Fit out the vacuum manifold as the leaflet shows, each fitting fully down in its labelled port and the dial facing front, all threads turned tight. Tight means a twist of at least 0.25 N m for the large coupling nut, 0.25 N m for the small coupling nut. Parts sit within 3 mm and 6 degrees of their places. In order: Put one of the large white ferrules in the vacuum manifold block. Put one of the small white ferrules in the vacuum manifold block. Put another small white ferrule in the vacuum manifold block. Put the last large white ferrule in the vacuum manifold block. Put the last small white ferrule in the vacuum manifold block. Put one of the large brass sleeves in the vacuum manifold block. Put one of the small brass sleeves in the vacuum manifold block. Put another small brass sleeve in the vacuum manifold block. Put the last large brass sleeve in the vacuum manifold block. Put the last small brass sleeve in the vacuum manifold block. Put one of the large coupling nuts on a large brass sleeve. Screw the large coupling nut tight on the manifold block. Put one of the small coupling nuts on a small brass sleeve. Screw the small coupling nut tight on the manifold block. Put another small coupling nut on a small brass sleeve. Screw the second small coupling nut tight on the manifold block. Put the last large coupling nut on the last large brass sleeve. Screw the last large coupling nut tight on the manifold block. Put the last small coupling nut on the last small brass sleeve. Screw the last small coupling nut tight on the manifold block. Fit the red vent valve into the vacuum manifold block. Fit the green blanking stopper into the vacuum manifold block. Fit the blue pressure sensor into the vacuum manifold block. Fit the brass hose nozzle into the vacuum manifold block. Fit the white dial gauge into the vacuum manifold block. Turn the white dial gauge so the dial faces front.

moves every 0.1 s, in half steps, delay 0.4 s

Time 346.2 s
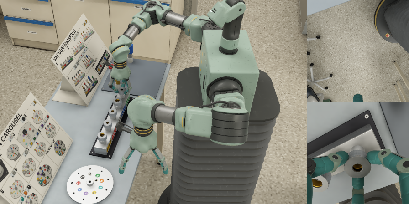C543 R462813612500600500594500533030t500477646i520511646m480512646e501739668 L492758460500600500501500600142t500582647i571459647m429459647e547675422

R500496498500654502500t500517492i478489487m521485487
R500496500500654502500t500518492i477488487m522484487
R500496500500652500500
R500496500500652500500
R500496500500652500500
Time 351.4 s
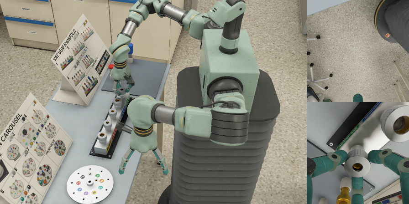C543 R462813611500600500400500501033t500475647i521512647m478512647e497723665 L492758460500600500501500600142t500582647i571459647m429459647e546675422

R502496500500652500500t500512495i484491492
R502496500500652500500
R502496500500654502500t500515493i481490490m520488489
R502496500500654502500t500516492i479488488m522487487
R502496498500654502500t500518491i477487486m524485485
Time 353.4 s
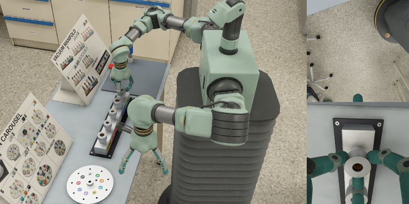C543 R462813611500600500575500434030t500477645i520511646m480512646e503746669 L492758460500600500501500600142t500582647i571459647m429459647e547676422

R502496500500652500500
R502496500500654500500
R502496500500646500500
R502496500500608500500
Rt500517492i478489488m521486488
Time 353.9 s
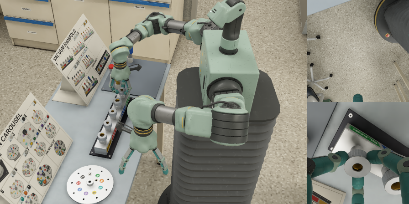C543 R462813611500600500481500402030t500477645i520511646m480511646e505754668 L492758460500600500501500600142t500582647i571459647m429459647e547676422

Rt500516493i480490489m520487489
hold
hold
hold
Rt500512495i485492492m515490492
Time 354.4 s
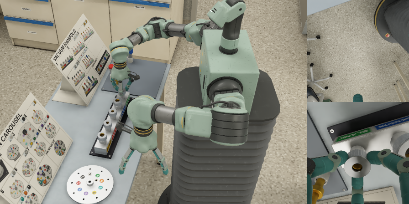C543 R462813611500600500413500450030t500476646i519511646m480511646e506760666 L492758460500600500501500600142t500582647i571459647m429459647e547675422

R502496500500492500500t500504499i495497498m505497498
R502496500500452500500t500499500i501500500m499500500
R502496500500408500500t500498500i502501500m499501500
R502498502500374500500t500497500i503501500m498502500
R502498502500356500500
R502498500500350500500i502501500
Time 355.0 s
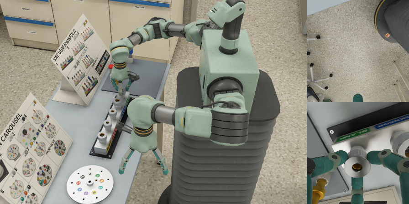C543 R462813611500600500412500452031t500476646i520511646m479511646e506760666 L492758460500600500501500600142t500582647i571459647m429459647e547675422

R502498500500348500500i502501500m498501500
R502498500500348500500t500499500m498502500
R504498500500348500500i502501500
R504496500500348500500t500499500
R504496502500348500500
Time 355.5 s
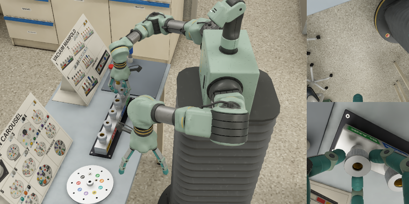C543 R462813611500600500471500404038t500472646i523513646m476513646e505754667 L492758460500600500501500600142t500582647i571459647m429459647e547675422

R502496502500348500500t500499500
R502498502500348500500
R502498500500348500500
R502498500500348500500
R502498500500346500500
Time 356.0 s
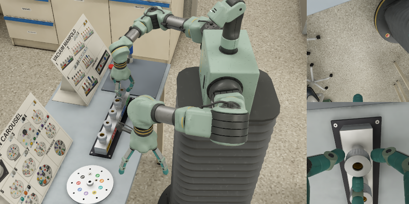C543 R462813611500600500575500434042t500471646i525514646m474515646e503746668 L492758460500600500501500600142t500582647i571459647m429459647e547675422

R502498500500346500500
R502498500500346500500
R502496500500348500500
R502496500500348500500
R502496502500348500500e489460493
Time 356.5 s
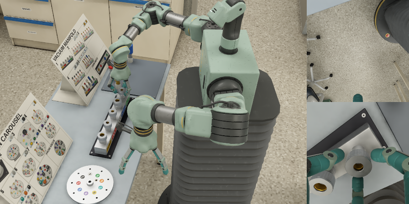C543 R462813611500600500595500531043t500470646i525514646m474515646e501740668 L492758460500600500501500600142t500582647i571459647m429459647e547675422

R504498500500348498500
R502498500500348500500
R502498500500348500500
R502498502500346500500
R502498502500346500500
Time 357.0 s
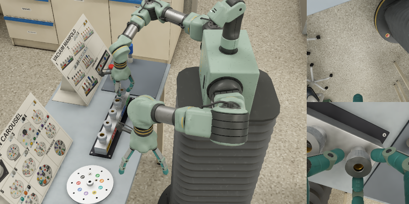C543 R462813611500600500521500598043t500470646i525514646m474515646e500733667 L492758460500600500501500600142t500582647i571459647m429459647e547675422

R502496502500346500500t500503500i497499500m503498500
R504498500500348500500t500504500m504498500
R502496500500356500500t500504500i497498500
R502498500500394500500t500504500i497498500m504498500
R502496500500448500500t500504500i497498500m500500501
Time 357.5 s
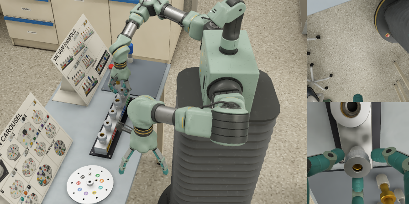C543 R462813611500600500426500568043t500470646i525514646m474515646e498727666 L492758460500600500501500600142t500582647i571459647m429459647e547676422

R502498500500522500500t500499500i497498501
R502498500500584500500t500504498i495497498m507496497
R502498502500624500500t500512495i486492493m517490491
R504498502500642500500t500515494i484492491m520487489
R504498502500650500500i484493492m518487490
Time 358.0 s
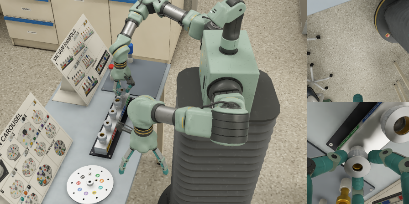C543 R462813611500600500400500501034t500475647i521512646m477513647e497722664 L492758460500600500501500600142t500582647i571459647m429459647e547676422

R504498500500652500500t500515494i482493491m518486490
R504496500500654500500m518485490
R504496500500654500500t500516493i480491490m521483488
R504498500500654500500t500518492i478490488m523482486
R504498500500652500500t500518491i477490487m523481485
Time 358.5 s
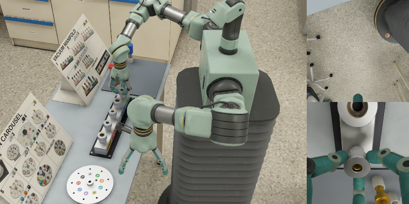C543 R462813611500600500434500575031t500476646i520510646m480514646e498727666 L492758460500600500501500600142t500582647i571459647m429459647e547676422

R504496499500652500500
R504496499500652500500t500518492i477491488
R504496499500654500500
R504496499500654500500e504524500
R504496497500654500500
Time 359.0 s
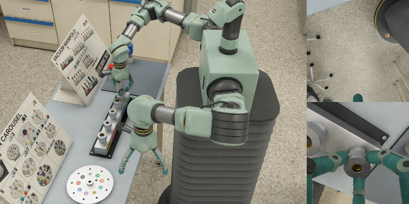C543 R462813612500600500531500595030t500477646i520510645m480514646e499733667 L492758460500600500501500600142t500582647i571459647m429459647e547676422

R502496496500652500500m522480486
R502496496500652500500
R502496496500652500500
R500498496500652502500
R500496496500652502500t500517492i478492488m521481486
